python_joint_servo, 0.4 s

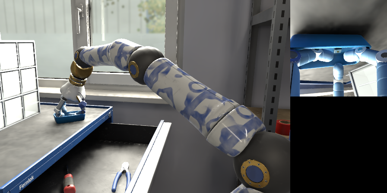R joints 78 57 -10 39 20 59 -61, 211 -722 162, 22 -41 -89, 86 -36 37, 19, tips 0 -18 133, 15 9 133, -14 8 132. Torso joints 488. Camera 472 234 440, -53 -82 -21, -84 55 1
arm.servo_j([1.359, 1.001, -0.169, 0.673, 0.342, 1.036, -1.073])
arm.gripper.move(0.019)
arm.move_thumb(0.000, -0.018, 0.133)
arm.move_index(0.015, 0.009, 0.133)
arm.move_middle(-0.014, 0.008, 0.132)
torso.move(0.488)

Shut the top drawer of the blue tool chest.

arm.servo_j([1.356, 0.992, -0.173, 0.668, 0.338, 1.043, -1.069])
arm.gripper.move(0.020)
arm.move_index(0.015, 0.009, 0.132)
arm.move_middle(-0.015, 0.009, 0.133)
